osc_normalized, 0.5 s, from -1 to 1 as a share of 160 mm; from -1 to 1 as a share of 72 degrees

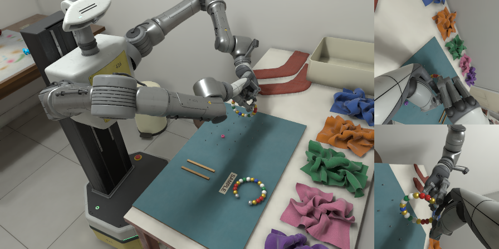R 651 131 121, 60 25 -76, -1 95 30, 3, tips 17 36 122, 19 65 124, 7 47 80, -11 43 72. L 604 138 138, 1 -100 -7, -58 -6 81, 1, tips 17 -39 134, 17 -63 135, 7 -49 68, -11 -47 60. Camera 888 -717 786, -41 64 -65, 89 45 -11

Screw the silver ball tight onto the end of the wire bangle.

[-0.005, 0.007, -0.003, 0.092, 0.044, -0.112, 1.00, -0.001, 0.041, -0.013, 0.005, -0.048, -0.021, -0.001, -0.001, -0.019, 0.000, -0.001, -0.016, 0.000, 0.001, 0.000, 0.000, 0.000, 0.000, 1.00, 0.000, 0.000, 0.000, 0.000, 0.000, 0.000, 0.000, 0.000, 0.000, 0.000, 0.000, 0.000]
